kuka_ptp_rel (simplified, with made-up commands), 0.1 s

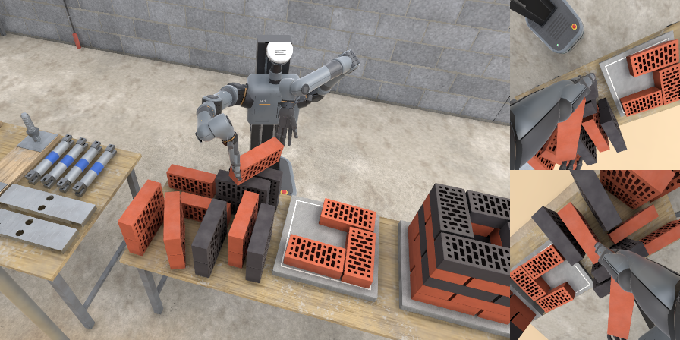R joints 103 50 -78 32 -55 104 -77, 674 -152 441, 3 90 -44, 1 -44 -90, 26, tips 58 103 74, 33 138 102, 6 153 101, -23 151 87. L joints 150 56 -117 97 -56 66 55, 528 12 442, 92 -7 -39, 39 2 92, 28, tips 58 -103 74, 33 -143 96, 6 -153 101, -22 -146 95. Torso joints 431. Base. Camera 1683 -252 1455, -69 7 -72, 6 100 5

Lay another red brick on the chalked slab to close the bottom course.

R: PTP_REL {A1 -0.07, A2 0.32, A3 0.12, A4 0.61, A5 0.02, A6 -0.17, A7 0.24}
R: GRIP(26.8)
L: PTP_REL {A1 0.13, A2 0.05, A3 0.02, A4 0.11, A5 -0.03, A6 0.06, A7 0.08}
L: GRIP(27.6)
SET_base({forward 6.1, left 0.1, turn_left 2.31})
